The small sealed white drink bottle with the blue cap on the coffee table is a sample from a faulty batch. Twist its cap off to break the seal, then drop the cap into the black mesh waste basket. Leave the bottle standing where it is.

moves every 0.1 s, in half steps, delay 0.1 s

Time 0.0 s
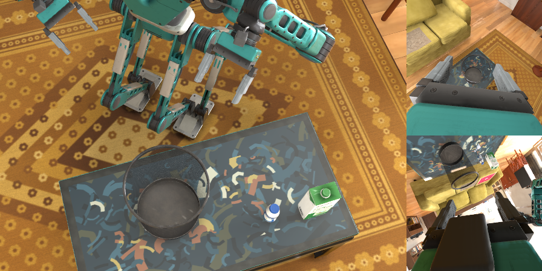C567 R423815456564555446575469558094e360841526 L515770394457559431417504555094e584794445

hold
R500506500 L500506500
R500518500e500518500 L500518500e500520500
R500530500e499532497 L500530500e503528503
R500532500e499534496 L500532500e503530503
R500522500e499524497 L500522500e501522503
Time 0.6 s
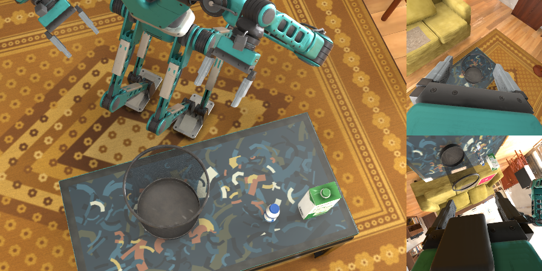C567 R423821456564555446575469558094e360846526 L515776394457559431417504555094e584800444

hold
hold
hold
hold
hold
R501502496509506499500 L508530490500494500500
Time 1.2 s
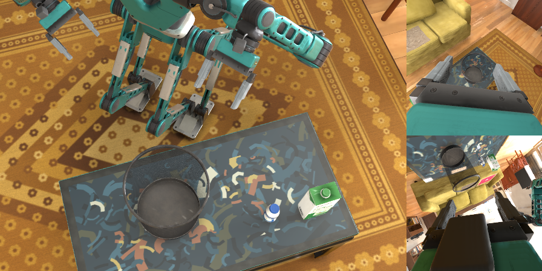C567 R423822456564555446575469558094e360848526 L515777394457559431417504555094e584801445

R505504493518510496500 L517562481500490500500
R507506487525514496500 L522582474500488500500e459618473
R506508489527518495500 L526592475500486500500e472610507
R510510489527520495500 L530598475500484500500e488600540
R515512488527520495500 L534598476498482499500e484598552
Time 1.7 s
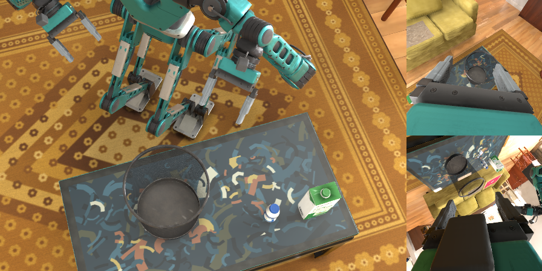C567 R424824454559564451581455538094e359844517 L521799388465558427411503545094e576830443

R515514488527522497500 L533598478497484501500e474602557
R515516488527524497496 L534600480497484501500e468598567
R519516488525524496500 L536598481497484501500
R521518488524524498493 L536596483497484501500
R521522488524526498500 L536598483496484501500
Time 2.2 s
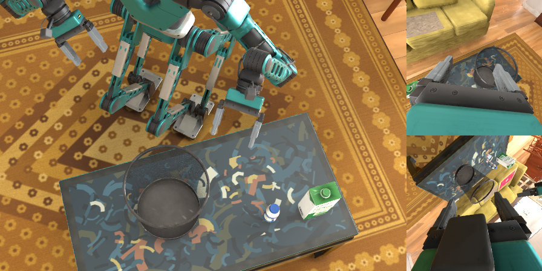C567 R429828451552573455584447510086e362841506 L530824383475556421405503532094e567855463

R524524487522528497495 L537598485496486501500
R526526488522528499500 L538598488495486502500
R528528487522528499496e519494464 L538598488495484502500
R530530487520528498500e518494468 L538598488495484502500
R530532487518530498495e517490470 L538598488495484502500
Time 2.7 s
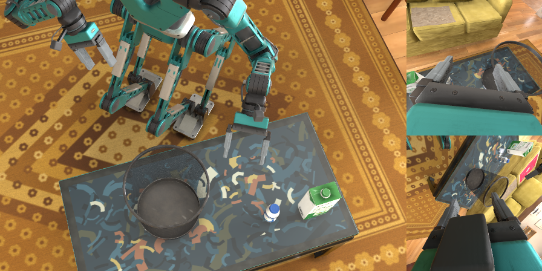C567 R437836447540582460580447472077e367840496 L542854378487551415401502516094e555867485

R532534486517530500500e513486469 L537598490495482502500
R532538486517530500495e518484468 L539598492493482502500
R532540486515532499500e525498471 L539598492493482502500
R535542485515532499496 L539598492493482502500
R535544485515532501500e540510472 L539596492493482502500
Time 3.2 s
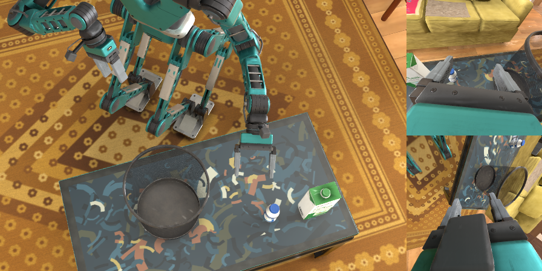C567 R445846443530588463569453445063e374839488 L551879376500547412400501501094e543872496

R535546485513532500495e531496473 L538596494494480500500
R536550483513534500500e532500475 L538596494492480499500e440516490
R536552481511534500500 L538596494491480501500e431518478
R533552484511530500500 L535592496492478499500e440514471
R529548485509526499500e532508486 L531582496492480499500e458508468
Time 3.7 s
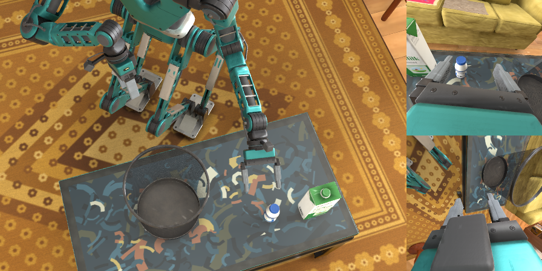C567 R455860438518592466547462421058e385841482 L562906375516540410402500482094e528875493

R524540487506522500500e519494483 L525566496494484500500e478504471
R519530490504518499497e515496488 L518550498496486499500
R510516495 L511528500
R503504499 L503508499498498499500
R500500500500500500500
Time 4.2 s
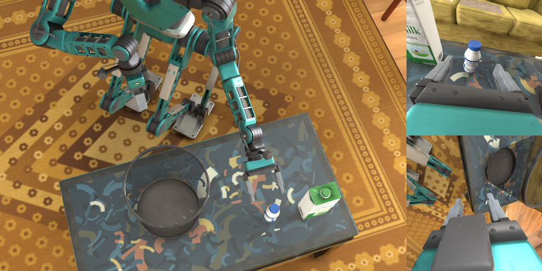C567 R460868436514594468534465412055e388841479 L567920374527536411404500471094e527876488

L500500500
hold
hold
L505514487
L510530472498500499497
L513536462496500499500
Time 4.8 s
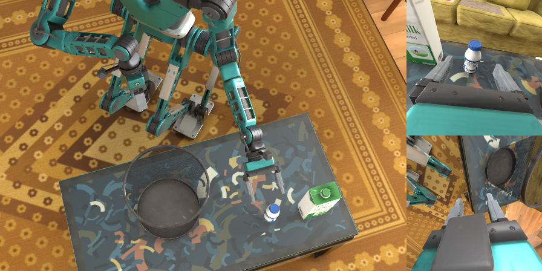C567 R460868436514594468534466412055e388841479 L568923371527535410404500471094e532875484

L513536462496500499489
L514532465
L513526469500500500493
L510518472
L508512477
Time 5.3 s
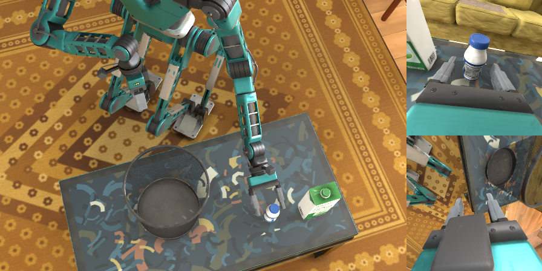C567 R460868436514594468534466412055e388841479 L572931361528532410404500471076e543871470

hold
L501502496
hold
L500500500500500500460
L499500502500500500460
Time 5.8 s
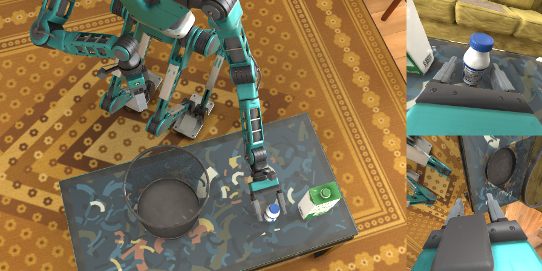C567 R460868436514594468534466412055e388841479 L572932360528533410404500471076e544870467

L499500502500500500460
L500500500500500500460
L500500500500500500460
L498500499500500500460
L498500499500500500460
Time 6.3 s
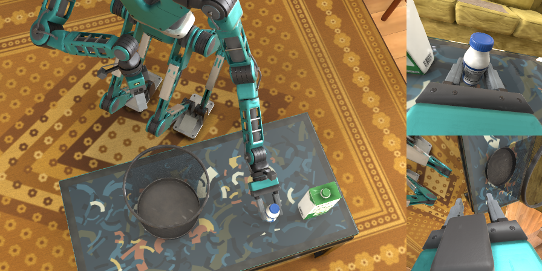C567 R460868436514594468534466412055e388841479 L572932360528533410404500471042e544870467

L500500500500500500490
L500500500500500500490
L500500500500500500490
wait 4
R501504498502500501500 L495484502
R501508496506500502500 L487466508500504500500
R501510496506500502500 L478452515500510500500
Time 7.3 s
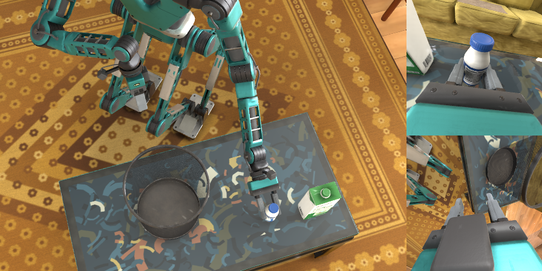C567 R460869435513595470534468412055e389841479 L571928361527533409404500472042e542872472

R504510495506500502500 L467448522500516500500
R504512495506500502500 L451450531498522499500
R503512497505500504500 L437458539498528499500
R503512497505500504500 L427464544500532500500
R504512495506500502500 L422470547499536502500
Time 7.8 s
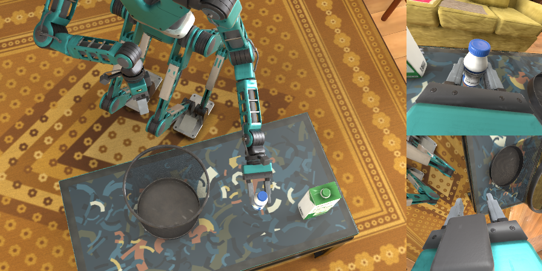C567 R461873434510596475535473410055e392841478 L556916370506533406400501494046e545872490

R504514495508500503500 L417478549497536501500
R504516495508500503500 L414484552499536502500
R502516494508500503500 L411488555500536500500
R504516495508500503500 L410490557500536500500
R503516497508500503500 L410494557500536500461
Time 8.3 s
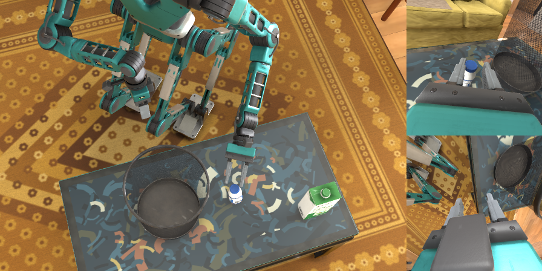C567 R462877433508598483535481408055e395841476 L532911385474533409404501527032e564860498

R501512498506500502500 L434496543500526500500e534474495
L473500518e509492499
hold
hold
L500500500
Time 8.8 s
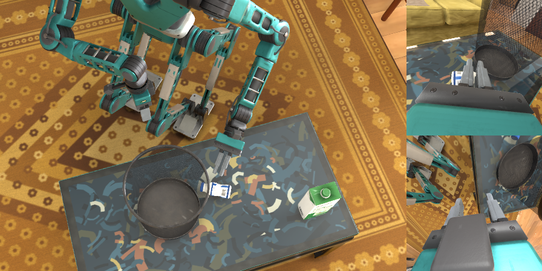C567 R462878432507599485535484408055e396841476 L524911390464533413407501538002e568857498

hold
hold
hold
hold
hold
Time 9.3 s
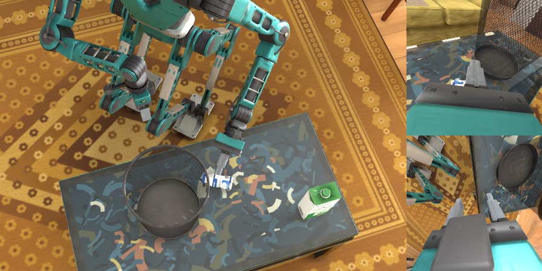C567 R462878432507599485535484408055e396841476 L524911390464533413407500538000e568857498

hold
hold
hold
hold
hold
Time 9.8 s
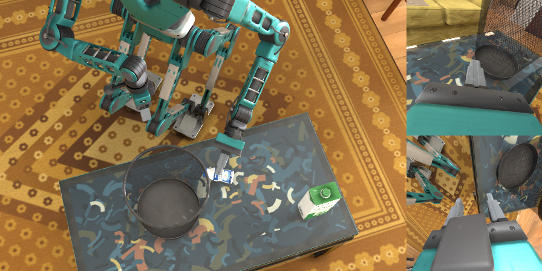C567 R462878432507599485535484408055e396841476 L524911390464533413407501538000e568857498

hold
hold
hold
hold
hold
